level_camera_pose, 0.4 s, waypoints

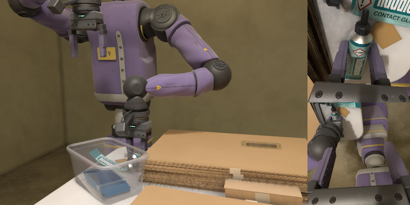R -157 1 730, 0 100 0, -94 0 34, 68. L -47 268 747, 0 100 0, -91 0 41, 28. Camera 284, 0 17 99, 100 2 0
R461500432500600500406500534068 L488567437500600500409500541028

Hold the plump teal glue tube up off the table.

R461501432502600500410502545030 L488563437500600500409500541025
